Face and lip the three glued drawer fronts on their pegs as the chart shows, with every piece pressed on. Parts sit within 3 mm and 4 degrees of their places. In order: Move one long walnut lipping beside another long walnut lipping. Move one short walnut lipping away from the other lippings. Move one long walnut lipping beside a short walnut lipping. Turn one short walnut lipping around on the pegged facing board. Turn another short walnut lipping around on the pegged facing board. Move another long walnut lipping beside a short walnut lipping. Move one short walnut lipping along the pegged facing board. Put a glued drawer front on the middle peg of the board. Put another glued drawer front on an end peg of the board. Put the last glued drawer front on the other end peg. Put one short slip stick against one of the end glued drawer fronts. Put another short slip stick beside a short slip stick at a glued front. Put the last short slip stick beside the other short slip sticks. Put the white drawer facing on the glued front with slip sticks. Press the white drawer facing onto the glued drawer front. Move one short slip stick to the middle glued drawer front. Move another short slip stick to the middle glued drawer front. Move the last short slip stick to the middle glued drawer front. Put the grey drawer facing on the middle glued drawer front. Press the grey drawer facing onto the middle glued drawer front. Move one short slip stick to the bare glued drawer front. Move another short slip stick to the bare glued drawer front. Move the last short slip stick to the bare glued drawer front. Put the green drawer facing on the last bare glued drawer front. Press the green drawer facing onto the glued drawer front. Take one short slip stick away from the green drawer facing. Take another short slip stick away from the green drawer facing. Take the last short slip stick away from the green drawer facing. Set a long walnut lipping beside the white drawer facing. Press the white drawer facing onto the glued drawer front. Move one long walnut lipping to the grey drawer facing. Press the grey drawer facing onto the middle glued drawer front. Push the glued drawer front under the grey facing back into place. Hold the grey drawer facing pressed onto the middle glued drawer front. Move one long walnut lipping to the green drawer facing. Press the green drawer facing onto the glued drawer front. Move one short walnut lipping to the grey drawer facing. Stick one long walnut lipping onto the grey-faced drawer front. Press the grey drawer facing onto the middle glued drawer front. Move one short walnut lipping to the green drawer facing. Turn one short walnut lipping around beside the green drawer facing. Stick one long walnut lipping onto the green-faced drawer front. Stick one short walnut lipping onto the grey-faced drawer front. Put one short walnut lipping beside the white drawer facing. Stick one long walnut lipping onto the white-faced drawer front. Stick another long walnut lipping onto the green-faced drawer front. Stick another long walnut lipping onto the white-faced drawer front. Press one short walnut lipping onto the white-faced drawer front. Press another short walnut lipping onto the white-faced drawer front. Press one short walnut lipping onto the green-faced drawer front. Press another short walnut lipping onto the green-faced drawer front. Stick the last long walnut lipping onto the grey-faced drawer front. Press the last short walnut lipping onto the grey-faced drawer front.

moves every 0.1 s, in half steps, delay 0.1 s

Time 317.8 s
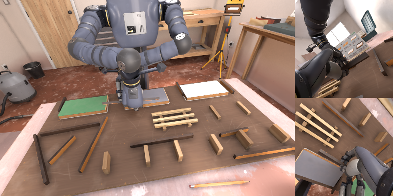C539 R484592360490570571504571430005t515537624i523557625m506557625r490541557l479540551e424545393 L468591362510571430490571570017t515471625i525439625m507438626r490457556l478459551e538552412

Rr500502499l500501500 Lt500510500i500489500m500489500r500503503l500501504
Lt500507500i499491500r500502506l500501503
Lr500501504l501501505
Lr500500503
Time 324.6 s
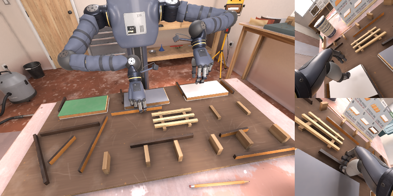C539 R487611368501600500514500401005t516537624i524557625m506557625r490543556l478542551e402559401 L554585389500600500485500599039t515480625i524426626m507426626r490460566l479461560e612539467

Rt500498500i500503500m500503500
Rt500497500i500504500m500504500
Rt500492500i500508500m500508500r500499502l500499501
Rt500486500i500513500m500513500r500497503l501497503
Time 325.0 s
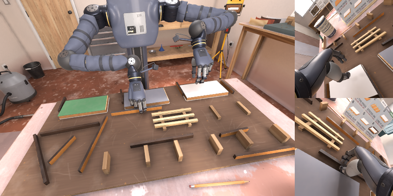C539 R487611368501600500514500401011t515534624i523560625m506560625r490543556l478542551e402559401 L554585389500600500485500599039t515480625i524426626m507426626r490460566l479461560e612539467

Rr500498506l500499504
Rt500490500m500507500r500499504l500499503
Rt499490501i500503500r500500503l500501504
Rt499490501r500500502l501499504 L501502502
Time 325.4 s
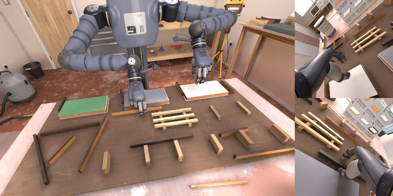C539 R487611367501600500514499401031t516526623i523573625m506573625r490540561l478540555e402559401 L554585389500600500485500599039t515480625i524426626m507426626r490460566l479461560e612539467

Rt499489501r500500502l501499504
R501504502503498501500t499488501r500500502
R503504496505498502500t499487501r500500502
R502502495510500502500t499487501r500500502
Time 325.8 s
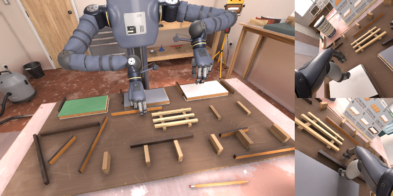C539 R487611367500600500514500401034t516525623i523574625m506573625r490540564l479539559e402559401 L554585389500600500485500599039t515480625i524426626m507426626r490460566l479461560e612539467

R500498496514500502500t499488501r500500502
R501498497517500503500t499489501
R500498500519500502500
R501496502519500502500t500493501e509484491
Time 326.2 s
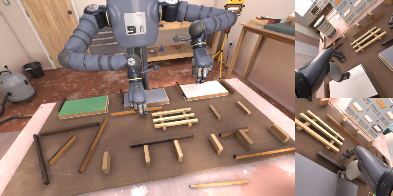C539 R487611366498600509514510401041t515518624i523574625m506573625r490540566l479539559e404558400 L554585389500600500485500599039t515480625i524426626m507426626r490460566l479461560e612539467

R501494502519500502500
R501494502517502503500t500494500
R504492503512506501500t500495500
R504492503507510501500t500496500
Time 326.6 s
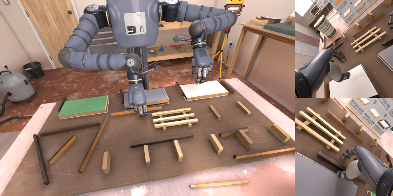C539 R487610366497597522513523403042t515517625i523574625m506573625r490540566l479539559e406556398 L554585389500600500485500599039t515480625i524426626m507426626r490460566l479461560e612539467

R503496501507514501500
R503500501506514499500t501499500
R503502501504514500500t501501500
R501502502504516500500t501503500
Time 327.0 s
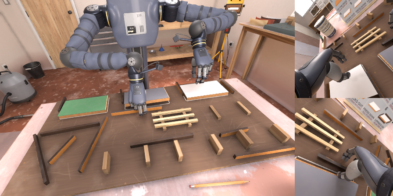C539 R488608366499596528504528404045t514514625i523574625m506573625r490540566l479539559e408556398 L554585389500600500485500599039t515480625i524426626m507426626r490460566l479461560e612539467

R503502501504516500500t500504500
R502502499504514500500t500504499
R502502499506514499500
R501502502506514499500
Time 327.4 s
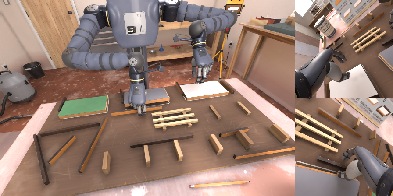C539 R488608366503595531492531405040t515518624i523574625m506573625r490540566l479539559e411556398 L554585389500600500485500599039t515480625i524426626m507426626r490460566l479461560e612539467

R503502501504514500500t500501500
R503502501504514500500
R502502499506514499500
R502502499506514499500
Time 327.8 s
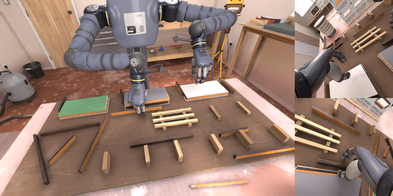C539 R489608367507594535482535408039t515520624i523574625m506573625r490540566l479539559e412557398 L554585389500600500485500599039t515480625i524426626m507426626r490460566l479461560e612539467

R501500502504514500500
R501500502504514498500
R502502499504514498500e504494498
R502502499506514499500
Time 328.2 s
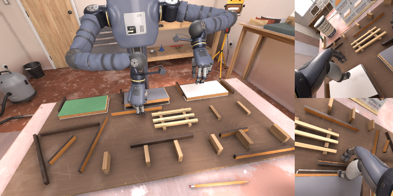C539 R489608367511592537474538411039t515520624i523574625m506573625r490540566l479539559e413558398 L554585389500600500485500599039t515480625i524426626m507426626r490460566l479461560e612539467

R503502501506514499500
R501506502504512498500
R500510504502510499500
R499510507502506499500
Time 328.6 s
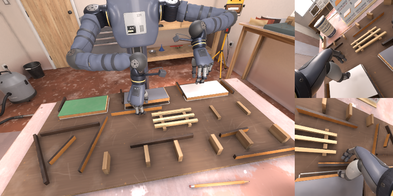C539 R490608367516591539466542416039t515520624i523574625m506573625r490540566l479539559e414558398 L554585389500600500485500599039t515480625i524426626m507426626r490460566l479461560e612539467

R500508513
R499504516
R498502514
R497504512
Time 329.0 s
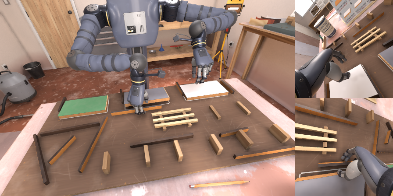C539 R490609370517590539464543417038t516521624i523574625m506573625r490540566l479539559e414559399 L554585389500600500485500599039t515480625i524426626m507426626r490460566l479461560e612539467

R497504508
R499502507t498498500
R498502505
R498502505t498497500
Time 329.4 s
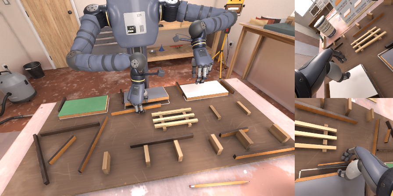C539 R489609372517590539464543417038t516521624i523574625m506573625r490540566l479539559e413560399 L554585389500600500485500599039t515480625i524426626m507426626r490460566l479461560e612539467

R500502504t498497501
R500502504
R501502506
R501502506
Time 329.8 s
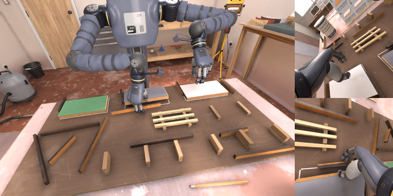C539 R489609373517590539464543417040t514519625i523574625m506573625r490540566l479539559e412560399 L554585389500600500485500599039t515480625i524426626m507426626r490460566l479461560e612539467

R500502504
R500504504
R500504504
R500502504
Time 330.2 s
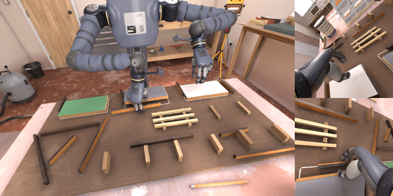C539 R489609374517590539464543417039t514520625i523574625m506573625r490540566l479539559e412560399 L554585389500600500485500599039t515480625i524426626m507426626r490460566l479461560e612539467

R500502504
R500502504
R499502503t500499499
R499502503
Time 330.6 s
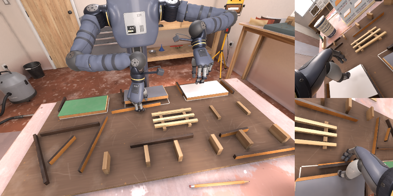C539 R489609374517590539464543417040t514519625i523574625m506573625r490540566l479539559e412560399 L554585389500600500485500599039t515480625i524426626m507426626r490460566l479461560e612539467

R500502504
R500502504t500499500
R500502504
R499502503
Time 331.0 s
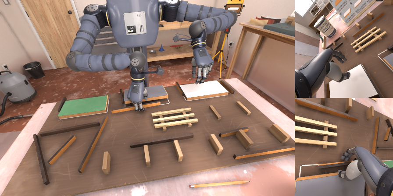C539 R489609375517590539464543417039t515520624i523574625m506573625r490540566l479539559e412561400 L554585389500600500485500599039t515480625i524426626m507426626r490460566l479461560e612539467

hold
hold
hold
R502498495t500504500i500496500m500496500
R501492488
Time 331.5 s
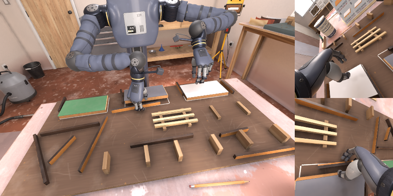C539 R489609375517590539464543417039t515519624i523574625m506573625r490540566l479539559e412561400 L554585389500600500485500599039t515480625i524426626m507426626r490460566l479461560e612539467

R500476491i500496500m500496500
R498466496498496501500t500504500i500496500m500496500
R488474497495488503500i500496500m500496500
R477490498490480503500t500503500i500496500
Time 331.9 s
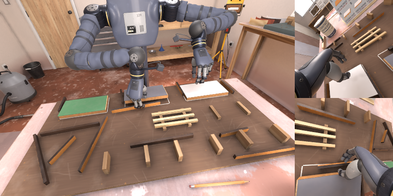C539 R488604374516591539466542416029t515524624i523568625m506568625r490540566l479539559e412558399 L554585389500600500485500599039t515480625i524426626m507426626r490460566l479461560e612539467

R470500497488474503500t500503500
R467502496488470503500t500506499i500498499m500497499r500500499e461484501
R465504497487470504500t500502500i500499500m500499500r499500500e455484504
R465504497486470503500t500505499i500497500m500497500r500500499e453486508
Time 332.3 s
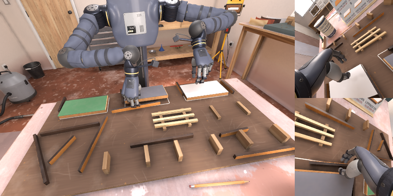C539 R480603373505595531485532406020t515529624i523565625m506564624r490540566l479539559e402555399 L554585389500600500485500599039t515480625i524426626m507426626r490460566l479461560e612539467

R465504497487470500500t501512497i499494499m500494498r500500497l500500498e450486511
R464502495487470500500t500501500i500501500m500499500r501500500l500501500
R465504497487470500500t499496502m500503501r500500501l500500501
R468504498487472500500t499492502
